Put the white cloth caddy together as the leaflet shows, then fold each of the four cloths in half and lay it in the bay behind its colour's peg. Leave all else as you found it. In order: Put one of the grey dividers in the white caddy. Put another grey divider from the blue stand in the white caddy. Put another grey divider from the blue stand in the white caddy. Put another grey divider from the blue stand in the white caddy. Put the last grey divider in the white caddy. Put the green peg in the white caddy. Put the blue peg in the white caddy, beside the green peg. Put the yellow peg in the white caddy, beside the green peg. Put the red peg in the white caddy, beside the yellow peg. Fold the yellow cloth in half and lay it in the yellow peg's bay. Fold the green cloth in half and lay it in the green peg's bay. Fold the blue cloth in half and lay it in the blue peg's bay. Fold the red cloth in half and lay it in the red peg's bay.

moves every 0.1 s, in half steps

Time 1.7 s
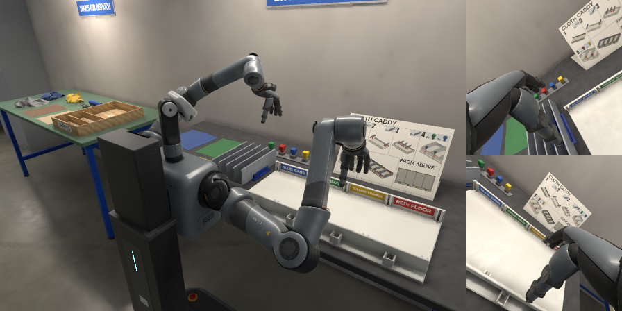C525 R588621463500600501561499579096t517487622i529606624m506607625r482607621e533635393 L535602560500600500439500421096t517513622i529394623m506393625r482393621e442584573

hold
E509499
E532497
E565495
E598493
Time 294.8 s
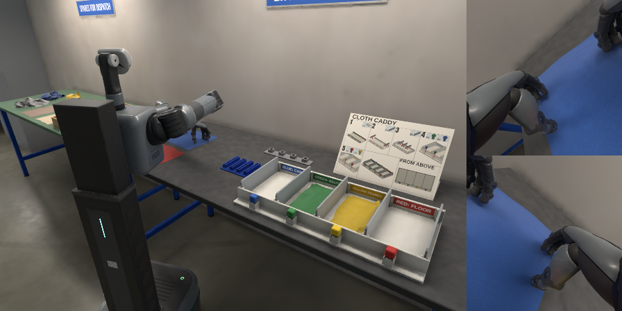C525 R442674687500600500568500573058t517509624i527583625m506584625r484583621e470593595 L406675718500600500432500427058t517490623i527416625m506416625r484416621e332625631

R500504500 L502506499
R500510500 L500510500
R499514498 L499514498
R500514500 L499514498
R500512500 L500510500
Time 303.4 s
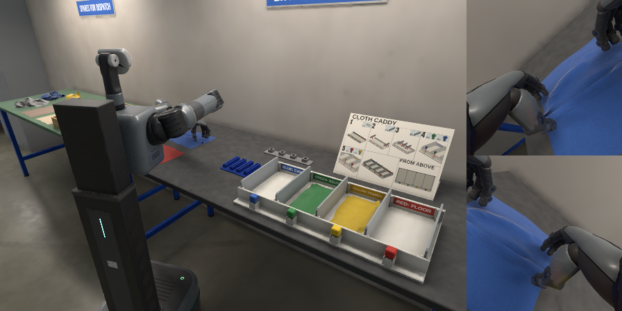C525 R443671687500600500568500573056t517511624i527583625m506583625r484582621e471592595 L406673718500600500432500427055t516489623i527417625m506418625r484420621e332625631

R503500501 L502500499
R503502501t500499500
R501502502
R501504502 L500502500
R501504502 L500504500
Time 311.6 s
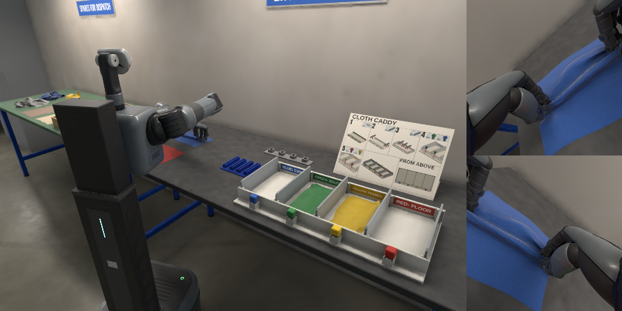C525 R443676688500600501568499573000t515544621i524555625m506559623r487552621e469596596 L406677717501600500432500427000t515460622i524447626m506442623r487451621e333627630

Rm500492497
Ri498477489
R501506497i498476489 L496504501
R501502497t507528485r500499500 L496500501
R501496497 L497494503
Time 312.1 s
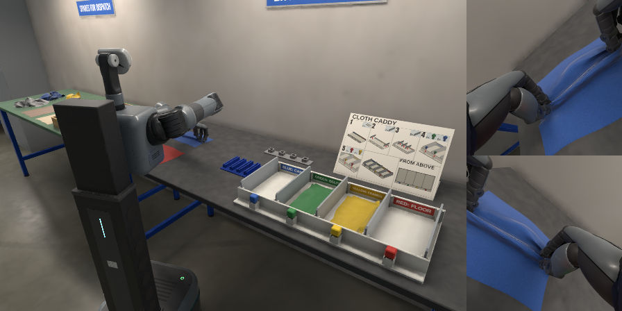C525 R443676688500600500568500574000t515543622i524554626m506558624r487551621e470596595 L406677717500600500432500427000t515460622i524447626m506442623r487451621e333627630

R501490497 L496488501
R502484499 L498482501
R500478500 L498478501t506470485
R500476500t507529485 L500476500
R502478499 L500478500
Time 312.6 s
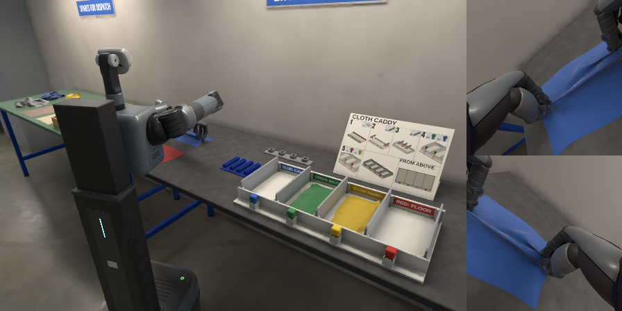C525 R443671688500600500568500574000t515543622i524554626m506558624r487550621e471594595 L406672717500600500432500427000t515459622i524447626m506442623r487451621e332625631

R502478499 L500478500m500507498
R502480499 L500478500
R500482500 L498482501r500501500
R500486500 L498486501m500507497
R500490500 L498490501
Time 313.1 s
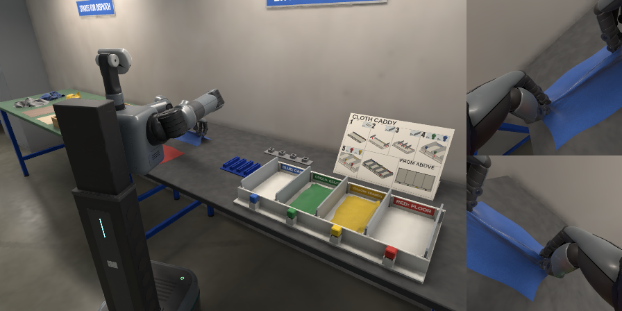C525 R443666688500600500568500573000t515544622i524554626m506558624r487550621e471592594 L406667717500600500432500427000t515459622i524447626m506442623r487452621e331623632

hold
L500498500
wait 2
R501494497 L500494500
R499484498 L499484498
R499474498e501482497 L499474498
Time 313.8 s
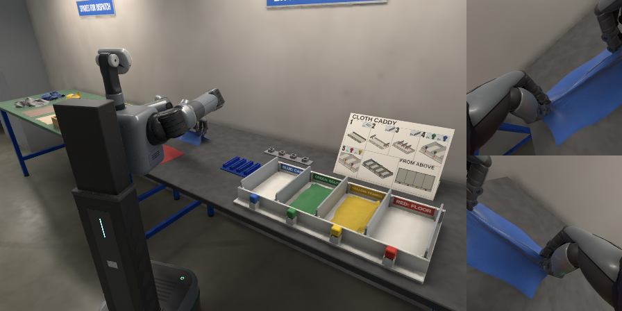C525 R443664688500600500568500573000t515544622i524554626m506558624r487550621e472591594 L406665717500600500432500427000t515459622i524447626m506442623r487452621e331623632

R499470498e499476498 L497470499
R499466498e501480497 L497466499
R497464499 L499464496
R497464497 L499462496
R497462497 L497462497
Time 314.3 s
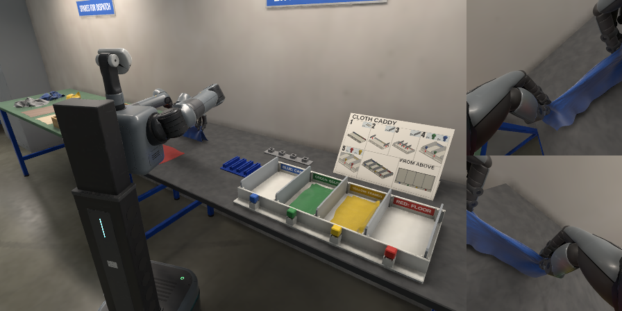C525 R442655688500600500568500573000t515544622i524554626m506558624r487550621e472585593 L406656717500600500432500427000t515459622i524447626m506442623r487452621e330619633

R497462497 L497464497
R497464497499500498500 L497466497
R497464497 L496464495
R496464495 L496462495
R496464495 L496462495
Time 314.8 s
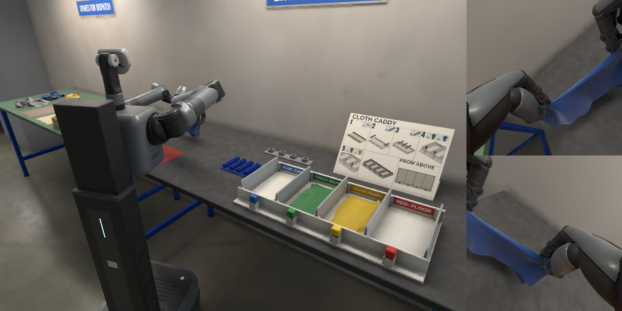C525 R441645687500600500568500573000t515544622i524554626m506558624r487550621e473581592 L405646716500600500432500427000t515459622i524447626m506442623r487452621e328616634

R496464495e500478494 L496464495
R496466495e498476494 L496466495
R496468495 L497468497
R497474497 L497474497
R499482498 L497482499
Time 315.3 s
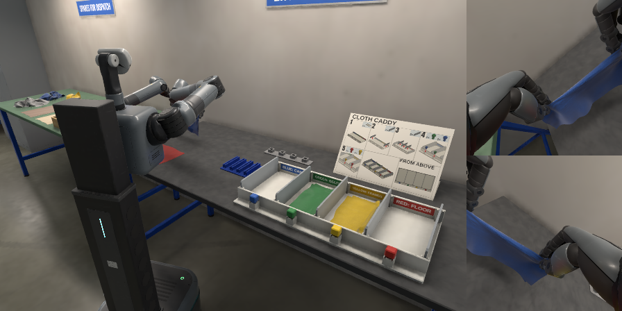C525 R440636685500600500568500574000t515544622i524554626m506558624r487550621e473576591 L404637715500600500432500427000t515459622i524447626m506442623r487452621e327613635

R500490500 L499490498
hold
hold
hold
hold
